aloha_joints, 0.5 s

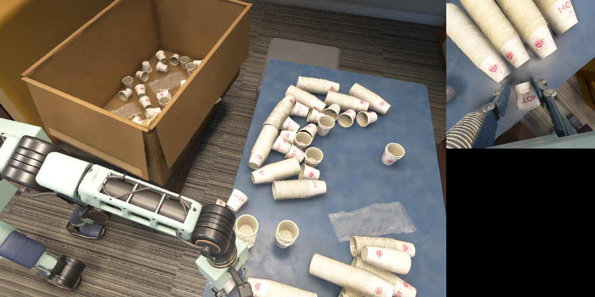R joints 12 69 19 33 -22 70 -153, 766 -109 794, 15 -8 -98, -46 -89 0, 50. Torso joints 232. Camera 793 -278 1603, -15 56 -82, 97 26 0
[0.212, 1.211, 0.326, 0.572, -0.392, 1.228, -2.675, 0.36, 0.232]

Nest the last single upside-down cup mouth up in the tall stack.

[0.218, 0.949, 0.266, 0.936, -0.359, 1.065, -2.297, 0.48, 0.232]
